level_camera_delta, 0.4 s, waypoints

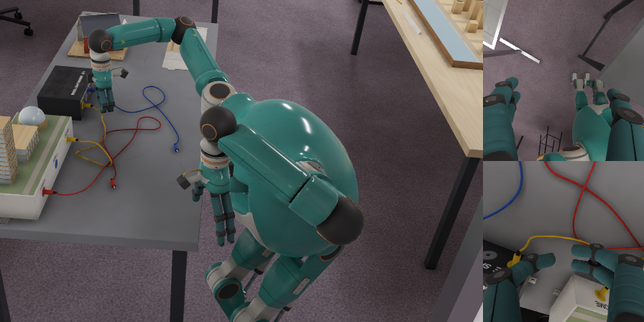R -354 989 1635, 0 100 1, 46 1 -89, 20, tips 0 -19 130, 12 18 131, -12 18 131. L 12 830 959, 0 100 0, -48 0 88, 126, tips 0 75 145, 12 -74 147, -12 -74 147. Base. Camera 1951, 6 58 82, 100 -10 0

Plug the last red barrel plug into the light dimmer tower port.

R530500407499444499499t500500500i500500500m500500500 L500499500 B500500500
